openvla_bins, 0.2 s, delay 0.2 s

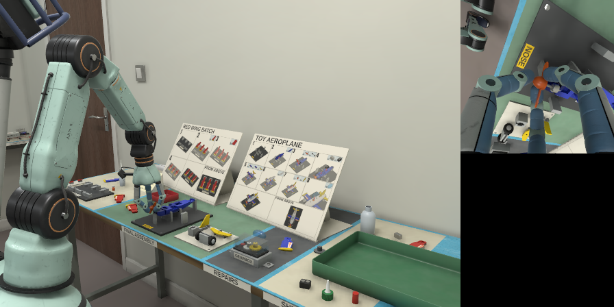R -262 178 1337, 8 96 27, 72 -24 65, 15, tips 0 -13 146, 15 9 146, -14 8 146. Base. Camera 518, -2 -98 -21

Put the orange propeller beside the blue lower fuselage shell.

128 128 128 128 127 128 1 128 128 128 128 128 128 128 128 128 128 128 128
